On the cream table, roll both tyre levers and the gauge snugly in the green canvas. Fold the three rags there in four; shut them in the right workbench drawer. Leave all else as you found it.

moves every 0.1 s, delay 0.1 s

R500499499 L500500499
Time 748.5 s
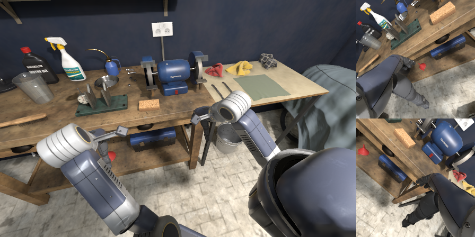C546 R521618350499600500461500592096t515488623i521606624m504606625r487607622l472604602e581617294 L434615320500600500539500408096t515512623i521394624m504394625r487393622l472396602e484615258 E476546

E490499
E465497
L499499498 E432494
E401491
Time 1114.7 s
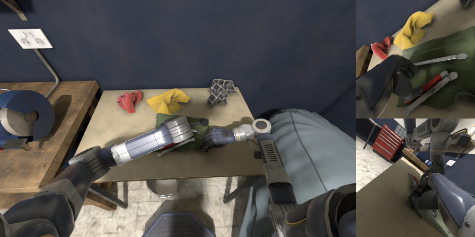C550 R528647329447585499415447498000t516547623i522558626m504544624r487547622l472549609e578630259 L492642341500600500535500406036t515478624i521428626m504427626r487427621l472426609e428613296 E497550

hold
hold
L500499500500500500500
hold
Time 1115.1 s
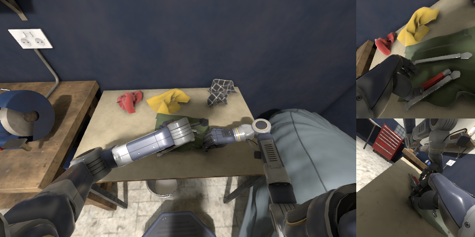C550 R528647329447585499415447498000t516547623i522558626m504544624r487547622l472549609e578630259 L492642341500600500538500407036t515478624i521428626m504427626r487427621l472426609e429613296 E497550

L500501499
L501504498500499500500
L502505497500497499500
L502506497500497499500
L502506498500498500500e501500501
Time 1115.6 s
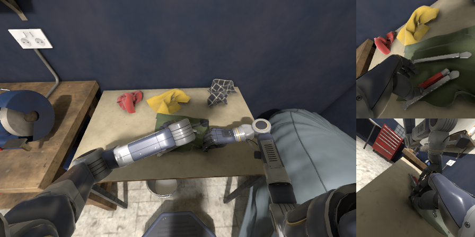C550 R528647329447585499415447498000t516547623i522558626m504544624r487547622l472549609e578630259 L492645340500600500540500409036t515478624i521428626m504427626r487427621l472426609e430614295 E497550

L501504499500499500500
L499503500
L499503499
L499502500
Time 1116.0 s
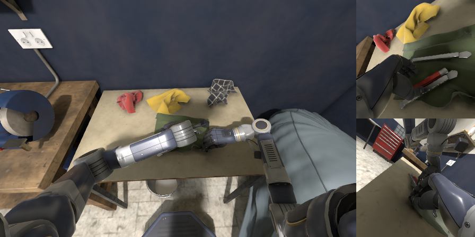C550 R528647329447585499415447498000t516547623i522558626m504544624r487547622l472549609e578630259 L493646340500600500541499409036t515478624i521428626m504427626r487427621l472426609e430614295 E497550

L498501502
L497500503
L497500503
L497500504
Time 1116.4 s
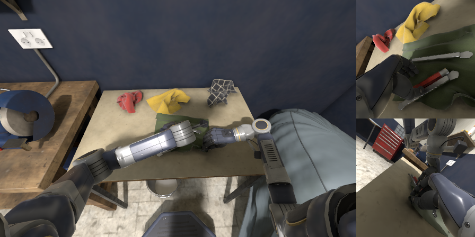C550 R528647329447585499415447498000t516547623i522558626m504544624r487547622l472549609e578630259 L492647342500600499541499409037t515479624i521428626m504427626r487427621l472426609e430614295 E497550

L497500504
L498500503
L499501501
L499503500
